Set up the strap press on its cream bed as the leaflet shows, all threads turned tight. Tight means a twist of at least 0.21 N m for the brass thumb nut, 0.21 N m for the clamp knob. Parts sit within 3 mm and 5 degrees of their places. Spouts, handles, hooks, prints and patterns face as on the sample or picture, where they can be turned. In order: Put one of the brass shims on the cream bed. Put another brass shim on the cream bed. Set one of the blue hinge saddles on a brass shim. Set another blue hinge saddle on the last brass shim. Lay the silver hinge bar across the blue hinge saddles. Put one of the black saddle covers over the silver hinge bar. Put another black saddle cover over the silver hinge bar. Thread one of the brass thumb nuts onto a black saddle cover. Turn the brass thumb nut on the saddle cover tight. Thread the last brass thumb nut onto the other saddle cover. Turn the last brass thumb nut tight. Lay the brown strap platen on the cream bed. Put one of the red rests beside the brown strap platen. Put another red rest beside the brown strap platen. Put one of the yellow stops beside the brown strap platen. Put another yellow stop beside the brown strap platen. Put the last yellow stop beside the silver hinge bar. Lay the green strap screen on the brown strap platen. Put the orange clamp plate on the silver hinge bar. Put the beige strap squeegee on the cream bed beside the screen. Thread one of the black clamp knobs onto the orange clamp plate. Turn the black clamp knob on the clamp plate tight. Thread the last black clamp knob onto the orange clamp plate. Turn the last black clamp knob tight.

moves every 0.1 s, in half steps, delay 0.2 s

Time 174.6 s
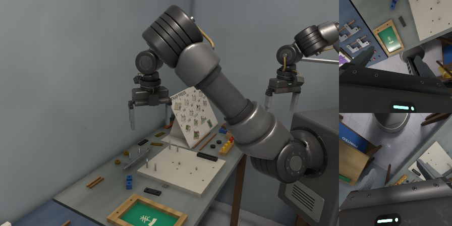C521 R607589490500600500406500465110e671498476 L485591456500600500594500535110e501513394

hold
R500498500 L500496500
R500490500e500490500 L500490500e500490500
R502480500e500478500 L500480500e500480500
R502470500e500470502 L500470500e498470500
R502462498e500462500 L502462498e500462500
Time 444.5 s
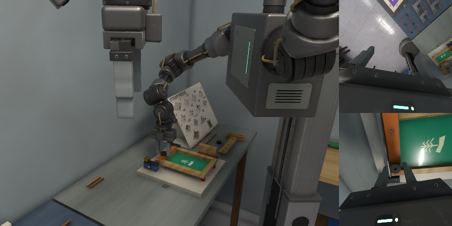C521 R495657525500600500596500473039e504564581 L486532343500600500498500600110e549453338

R502500500500384500500
R500498500500384500500e488482498
R500500500500382500500
R500500500500382500500
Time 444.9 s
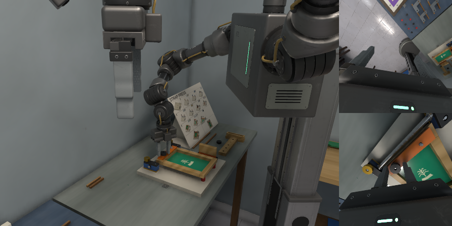C521 R495657525500600500583500556039e501561580 L486532343500600500498500600110e549453338

R502500500500386500500e488484496
R500498500498384500500
R500500500500384500500
R500500500500386500500
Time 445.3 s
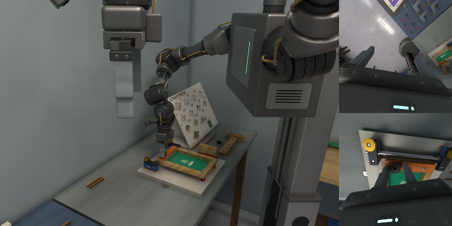C521 R495657525500600500509500600039e498557579 L486532343500600500498500600110e549453338

R500500500500384500500e485480491
R500500500500384500500
R500500500500382500500
R500498500500384500500
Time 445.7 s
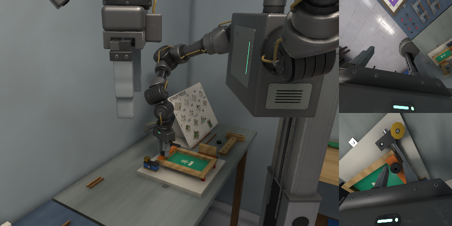C521 R495657525500600500429500571039e496554577 L486532343500600500498500600110e549453338

R500498500500384500500e486480489
R500500500500386500500
R502500500500396500500
R500500500500412500500
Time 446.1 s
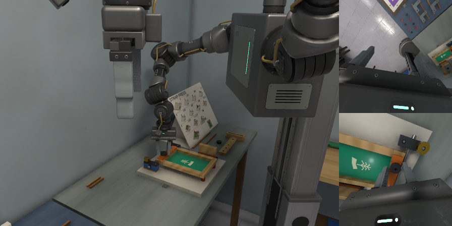C521 R495657525500600500401500490039e493550575 L486532343500600500498500600110e549453338

R500500500500448498500
hold
R500500500500498500500
hold
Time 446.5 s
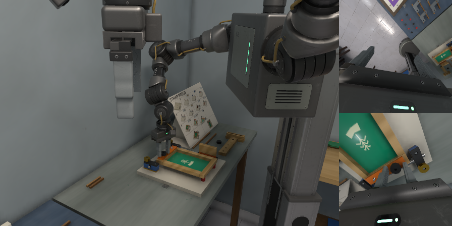C521 R495657525500600500425500434039e491547573 L486532343500600500498500600110e549453338

R500500500500500500461
hold
hold
hold
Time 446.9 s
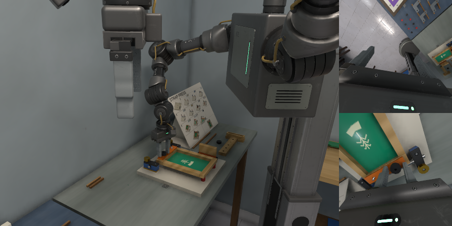C521 R495657525500600500426500433034e491547573 L486532343500600500498500600110e549453338

R500500500500506500500
R500500500500538500500
R500500500500572500500e507508507
R500500500500596500500
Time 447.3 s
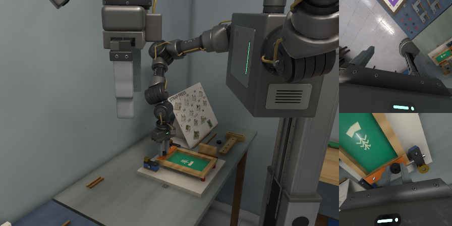C521 R495657525500600500422500437026e491548573 L486532343500600500498500600110e549453338

R500500500500610500500
R500500500500616500500
R500500500500616500500e511514510
R502500500500616500500
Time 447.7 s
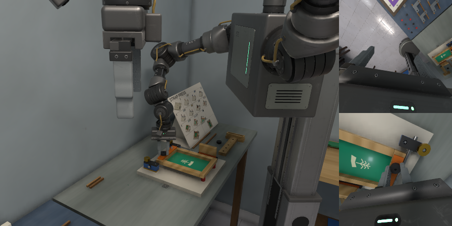C521 R495657525500600500400500507026e493550575 L486532343500600500498500600110e549453338

R502500500500616500500
R502500500500616500500
R500500500500618500500e511514506
R500500500500616500500
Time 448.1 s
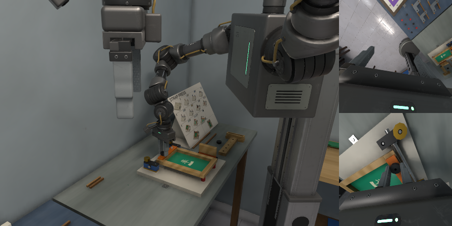C521 R495657525500600500441500581026e496554578 L486532343500600500498500600110e549453338

R500500500500616500500
R500500500500616500500
R500500500500618500500e508512503
R500500500500616500500
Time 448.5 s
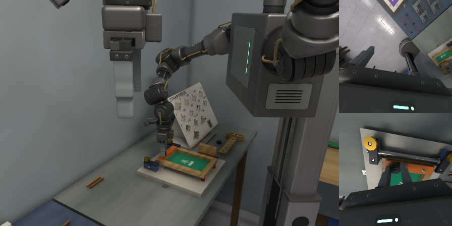C521 R495657525500600500526500597026e499558579 L486532343500600500498500600110e549453338

R500500500500618500500
R500500498500616500500
R500500498500616500500
R500500498500616500500e508510501
